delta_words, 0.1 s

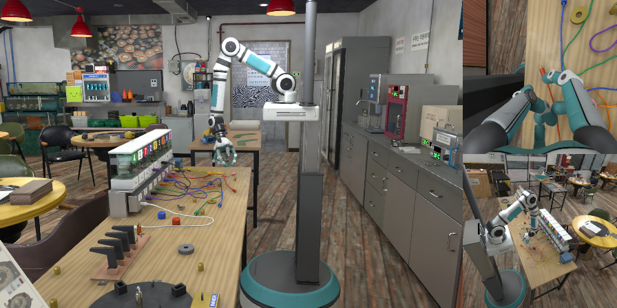R -20 452 1864, 26 85 -45, -44 52 73, 39, tips 0 28 100, 19 -6 147, 16 22 108, -16 22 108, -19 -7 146. Base. Camera 1418, 0 21 98, 100 1 0

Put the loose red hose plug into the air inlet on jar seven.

R right 4 down 22 near 1 tipaway 1 cw 7 close 1t500500499i500500500m499500501r500500500l500500500
